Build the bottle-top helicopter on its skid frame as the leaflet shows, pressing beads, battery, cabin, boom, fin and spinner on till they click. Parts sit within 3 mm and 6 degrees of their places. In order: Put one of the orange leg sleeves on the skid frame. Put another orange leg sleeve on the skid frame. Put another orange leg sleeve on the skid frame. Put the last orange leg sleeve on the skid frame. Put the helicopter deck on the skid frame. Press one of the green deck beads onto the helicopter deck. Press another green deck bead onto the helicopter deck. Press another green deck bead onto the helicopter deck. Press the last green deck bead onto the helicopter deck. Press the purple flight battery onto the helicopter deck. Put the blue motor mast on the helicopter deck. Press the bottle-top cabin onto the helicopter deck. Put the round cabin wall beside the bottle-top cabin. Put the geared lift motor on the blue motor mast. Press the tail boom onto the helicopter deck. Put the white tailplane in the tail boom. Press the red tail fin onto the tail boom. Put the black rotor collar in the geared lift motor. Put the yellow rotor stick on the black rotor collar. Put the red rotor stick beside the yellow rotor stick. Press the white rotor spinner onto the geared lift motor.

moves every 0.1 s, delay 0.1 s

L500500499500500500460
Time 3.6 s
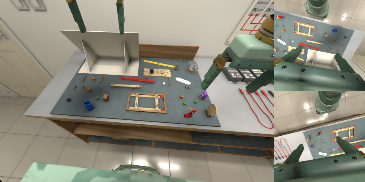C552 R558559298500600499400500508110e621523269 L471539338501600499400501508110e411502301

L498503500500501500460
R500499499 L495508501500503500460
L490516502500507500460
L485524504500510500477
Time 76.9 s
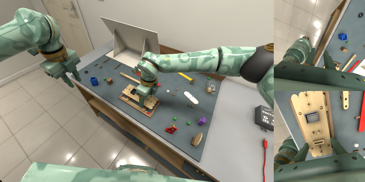C552 R508618327501600499557501582073e574543304 L431588329500600500543500590030e375546285

R500505500
R500505500
R500504499
R500503499
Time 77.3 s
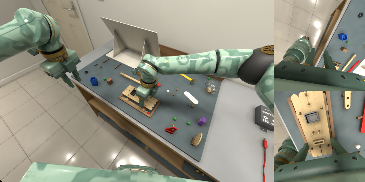C552 R508620328500600499557501582073e573544304 L431588329500600500543500590030e375546285

hold
hold
R501501499500500499511
hold
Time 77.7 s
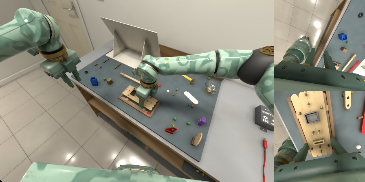C552 R508620328500600499557501582078e573544304 L431588329500600500543500590030e375546285

hold
hold
R500496500
R500491500
R502485498
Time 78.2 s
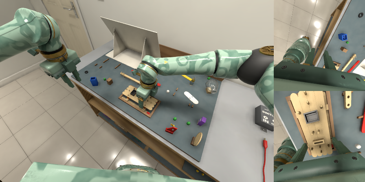C552 R509620328501600499557500582084e573543304 L431588329500600500543500590030e375546285

R506479495500501500500
R516479489500504501500
R530487480500507500500
R541497473500508500500
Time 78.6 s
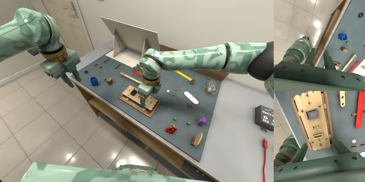C552 R514612324500600499560500580084e583539302 L431588329500600500543500590030e375546285

R544503471500509500500
R544506471499509500500
R541508473499509500500
R537510476499508500500
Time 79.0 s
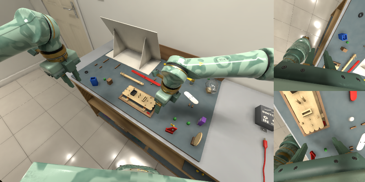C552 R529613314500600500569500572084e597539295 L431588329500600500543500590030e375546285

R530510480500506499500
R521510486500504499500
R511509491
R505506496499501500500
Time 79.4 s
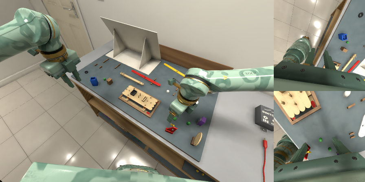C552 R543617306500600500576500565084e609542286 L431588329500600500543500590030e375546285

hold
hold
R500500499
hold
R500502500500500500460
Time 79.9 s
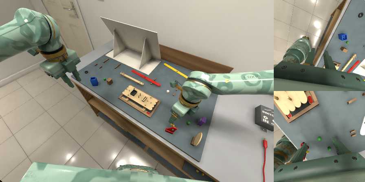C552 R544619305500600499576501565084e610542285 L431588329500600500543500590030e375546285

R500505500500500500460
R500510500500500500460
R500514500501500500475
R500515500
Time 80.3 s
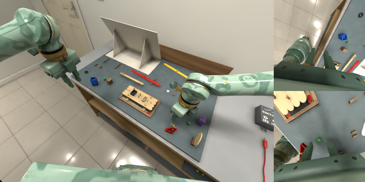C552 R544622305500600499576500565043e609544286 L431588329500600500543500590030e375546285

R500513499
R500510499
R500506500500500500500
R500503500
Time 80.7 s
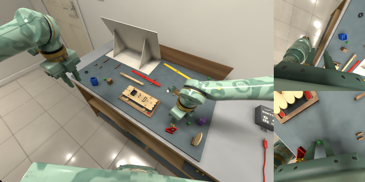C552 R544627305500600500576500565029e609547286 L431588329500600500543500590030e375546285

hold
R500500499
hold
hold
R500500500500500500471
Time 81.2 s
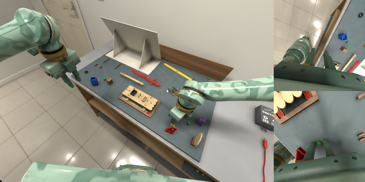C552 R544628305500600499576500565029e609547286 L431588329500600500543500590030e375546285

hold
hold
R500499499
R500496499
